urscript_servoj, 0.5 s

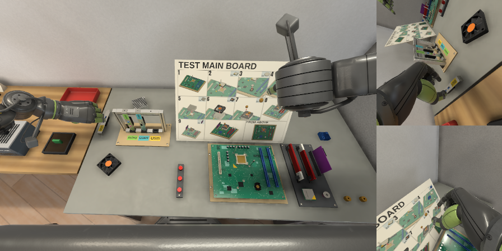R joints 122 48 -117 141 -118 106 -6, 420 -244 273, 56 9 -82, 23 -97 5, 19, tips 15 23 125, 15 70 125, 6 44 74, -10 40 66, -21 39 60. L joints 50 76 -69 92 -56 44 69, 471 356 63, 50 -2 -87, 4 100 0, 16, tips 15 -25 124, 15 -68 125, 6 -44 74, -10 -40 66, -21 -39 59. Torso joints 450. Base. Head 0 56. Camera 93 1 587, 56 0 -83, 0 -100 0
servoj([2.1368, 0.8429, -2.0347, 2.4644, -2.0536, 1.8435, -0.1067]) # right
rq_move(205) # right
set_thumb([0.015, 0.023, 0.125]) # right
set_index([0.015, 0.070, 0.125]) # right
set_middle([0.006, 0.044, 0.074]) # right
set_ring([-0.010, 0.040, 0.066]) # right
set_little([-0.021, 0.039, 0.060]) # right
servoj([0.8703, 1.3244, -1.2042, 1.6137, -0.9769, 0.7716, 1.2050]) # left
rq_move(213) # left
set_thumb([0.015, -0.025, 0.124]) # left
set_index([0.015, -0.068, 0.125]) # left
set_middle([0.006, -0.044, 0.074]) # left
set_ring([-0.010, -0.040, 0.066]) # left
set_little([-0.021, -0.039, 0.059]) # left
set_torso([0.450])
set_base([0.000, 0.000, 0.0000])
set_head([0.0004, 0.9793])

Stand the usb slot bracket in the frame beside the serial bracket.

servoj([2.1372, 0.8433, -2.0345, 2.4656, -2.0533, 1.8441, -0.1060]) # right
set_index([0.014, 0.070, 0.125]) # right
set_middle([0.006, 0.044, 0.073]) # right
set_little([-0.021, 0.039, 0.059]) # right
servoj([0.8273, 1.1919, -1.2018, 1.4408, -0.9462, 0.7692, 1.0864]) # left
rq_move(215) # left
set_thumb([0.015, -0.026, 0.124]) # left
set_index([0.014, -0.068, 0.125]) # left
set_middle([0.006, -0.043, 0.075]) # left
set_little([-0.022, -0.040, 0.059]) # left
